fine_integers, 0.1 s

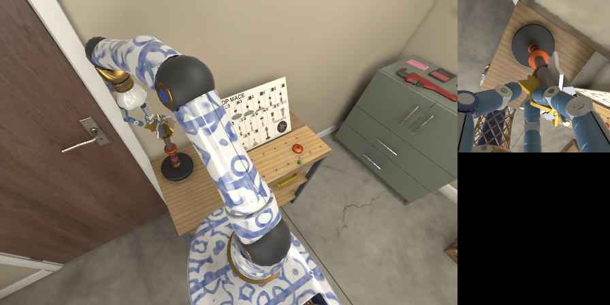R 594 128 352, 1 -11 -99, 0 -99 11, 10, tips 0 -24 146, 7 2 147, -8 2 147. Base. Head -29 54. Camera 4 116 867, 51 -28 -81, -48 -88 0
59400,12769,35235,30274,-57,159,1041,0,-2367,14643,750,227,14659,-777,237,14654,0,0,0,-4993,9481

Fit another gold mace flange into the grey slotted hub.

59422,12790,33565,30288,-50,199,1505,0,-2340,14649,-1059,-12,13701,1181,29,13636,-1,3,1,-4977,9464
